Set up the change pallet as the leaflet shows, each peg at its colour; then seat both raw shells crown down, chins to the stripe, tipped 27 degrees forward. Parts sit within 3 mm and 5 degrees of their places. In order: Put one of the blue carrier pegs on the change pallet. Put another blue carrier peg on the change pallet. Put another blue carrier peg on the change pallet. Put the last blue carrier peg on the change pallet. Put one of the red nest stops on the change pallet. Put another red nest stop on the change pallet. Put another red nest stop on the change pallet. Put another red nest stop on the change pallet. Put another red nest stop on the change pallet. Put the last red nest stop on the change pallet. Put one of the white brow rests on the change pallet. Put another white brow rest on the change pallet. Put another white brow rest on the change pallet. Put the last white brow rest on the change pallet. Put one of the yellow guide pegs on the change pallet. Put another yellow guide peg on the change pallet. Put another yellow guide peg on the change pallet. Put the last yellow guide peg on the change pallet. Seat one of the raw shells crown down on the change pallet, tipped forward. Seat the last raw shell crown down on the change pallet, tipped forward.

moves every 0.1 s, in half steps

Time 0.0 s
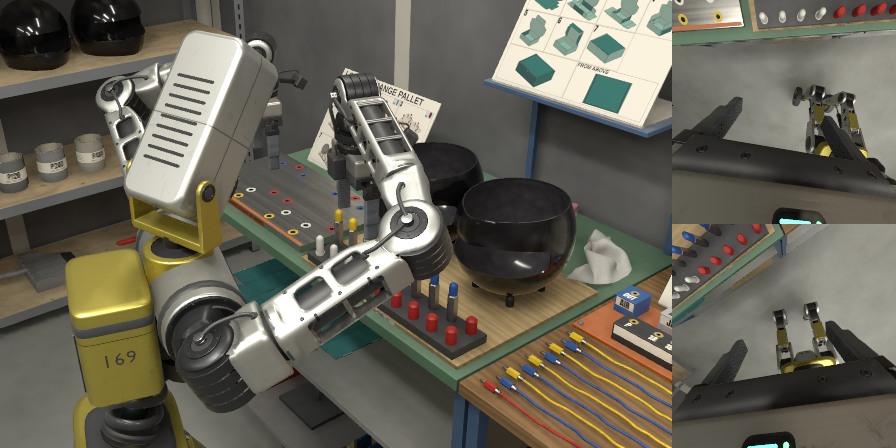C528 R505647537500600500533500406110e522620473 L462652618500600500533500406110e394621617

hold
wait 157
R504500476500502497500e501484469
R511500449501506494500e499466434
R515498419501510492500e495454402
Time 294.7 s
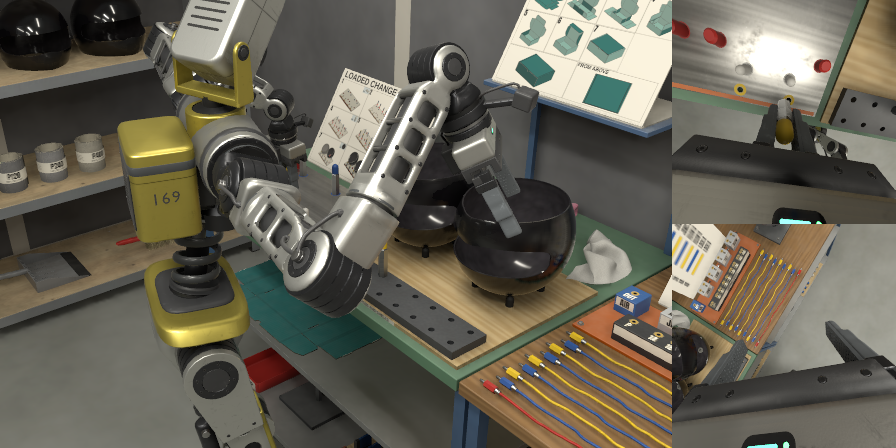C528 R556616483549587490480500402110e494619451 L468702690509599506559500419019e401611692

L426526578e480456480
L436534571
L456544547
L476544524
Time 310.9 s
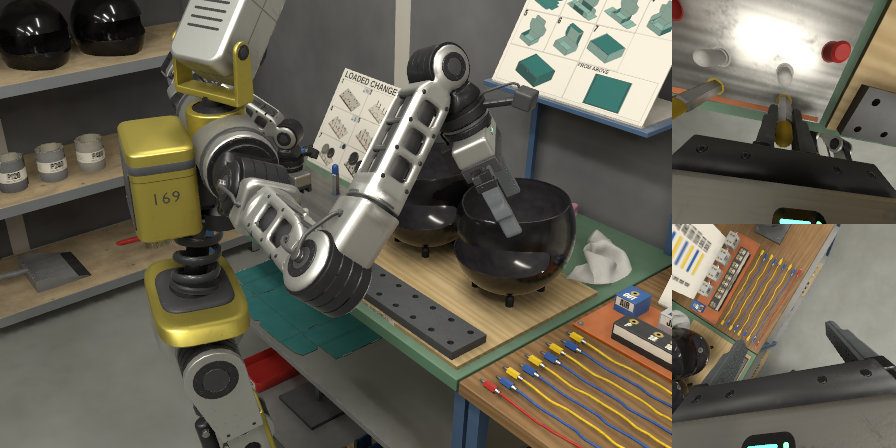C528 R556616483549587490480500402110e494619451 L470720683500600500559500419019e410626697

hold
hold
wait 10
L500504500500500500517
hold
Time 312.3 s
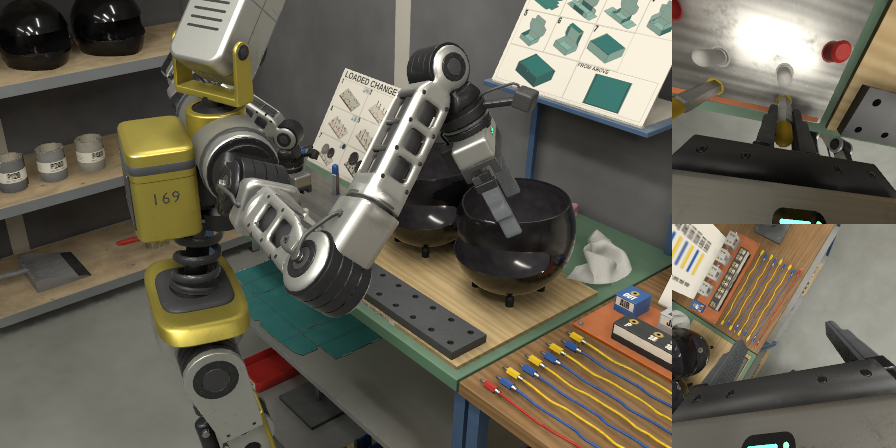C528 R556616483549587490480500402110e494619451 L470720683500600501559501419031e410627697

hold
hold
hold
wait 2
L500478500
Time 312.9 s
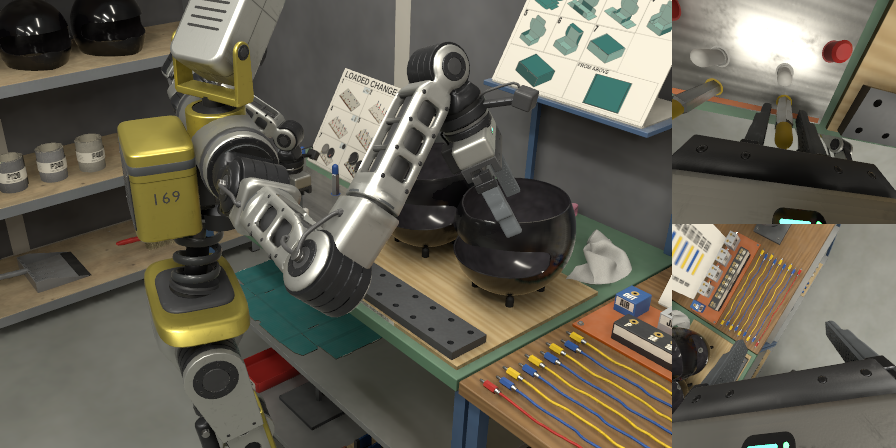C528 R556616483549587490480500402110e494619451 L470720683500600501559500419036e410627697

L500452500
L500424500
L503404500
L504396499
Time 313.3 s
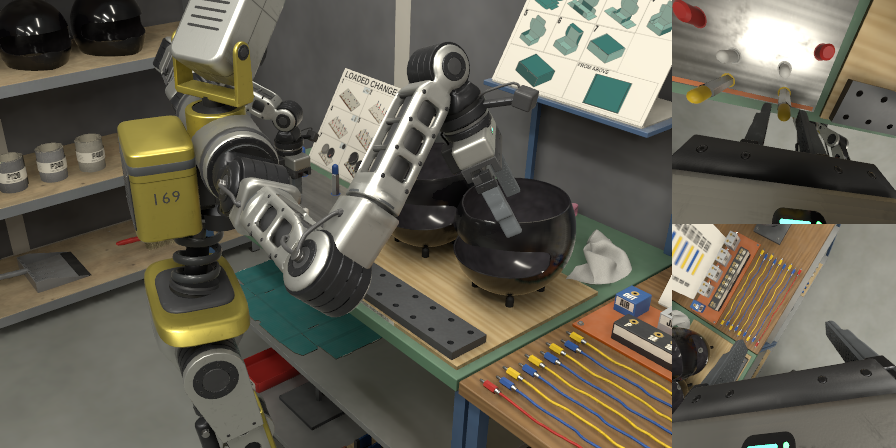C528 R556616483549587490480500402110e494619451 L470705683500600501559500419036e405621695

L508394497502500499500
L512396493
L520398490502500499500
L534414478502500496500
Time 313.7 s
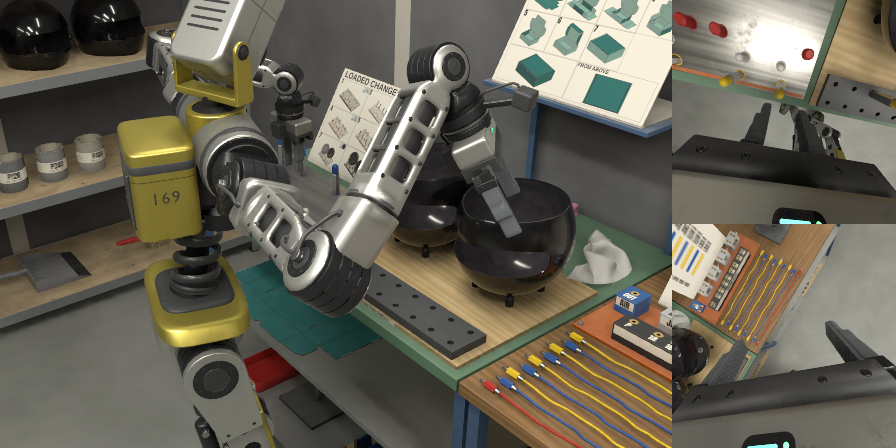C528 R556616483549587490480500402110e494619451 L473683682502600502559501419036e402617694

L548436465503500495500
L562470449505500493500
L572500436507502489500
L576520428507500489500e608560517
